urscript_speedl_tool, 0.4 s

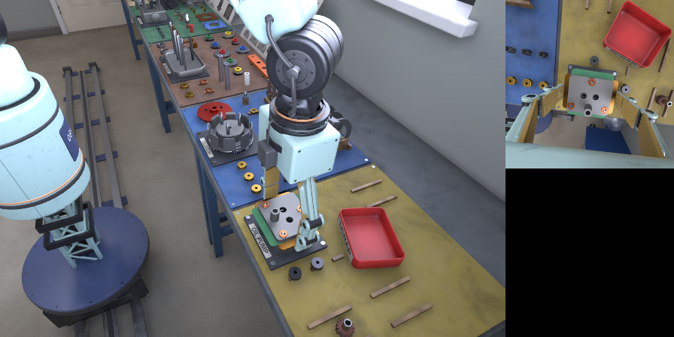R 69 524 408, 0 100 0, 41 0 -91, 127. Camera 584, 0 69 72, 100 0 0

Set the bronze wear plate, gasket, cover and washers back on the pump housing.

speedl(in_tool([-0.002, 0.000, 0.022, 0.00, 0.00, 0.00]), a=5)
rq_move(85)
